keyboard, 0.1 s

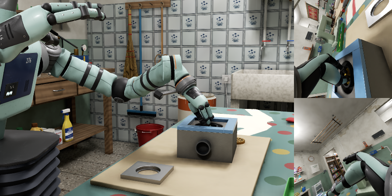R -108 -27 508, 56 3 83, 76 -42 -49, 81, tips 13 -10 103, 18 89 104, 3 90 105. L 172 231 948, 39 91 12, -41 5 91, 3, tips 13 -27 105, 14 -48 106, 6 -38 53. Camera 326, 0 16 99, 100 1 0

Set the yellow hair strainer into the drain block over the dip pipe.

L> thumb 0 2 0 index 0 -1 0
